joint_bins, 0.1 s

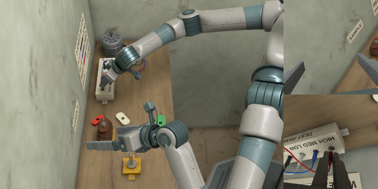R joints 73 -1 -82 72 -142 82 -105, 772 100 84, 57 -2 -82, 5 100 1, 11. L joints -12 59 45 142 -120 80 1, 496 498 315, 87 1 -49, -22 -89 -40, 128. Torso joints 682. Base. Camera 31 1073 1257, 34 -60 -72, -89 -45 -5

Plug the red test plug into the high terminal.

128 128 128 128 128 128 128 0 128 128 128 128 128 128 128 255 128 128 128 128
